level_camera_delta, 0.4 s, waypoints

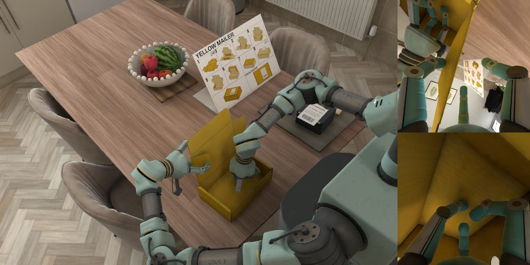R 52 1111 706, -11 99 -1, 72 7 -69, 11, tips 0 2 144, 17 10 108, -16 10 108. L -95 966 722, 59 53 61, -68 74 1, 76, tips 0 46 146, 39 -23 146, -40 -23 147. Base. Camera 1127, -7 75 66, 100 9 0

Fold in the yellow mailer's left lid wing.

R502516500500500499515t500474511i500500500m500500500 L506501461500500500498t500500500i497502500m501501499 B500500500
